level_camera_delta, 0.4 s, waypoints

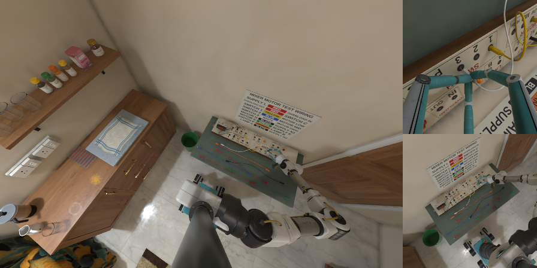R 588 1151 369, -16 71 68, -15 -70 70, 0, tips 0 -3 194, 8 2 197, -8 2 197. Base. Camera 1990, -1 91 42, 100 1 0

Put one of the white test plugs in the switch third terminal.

R500510498500500500513t500508497i478490490m523490489 B500500500
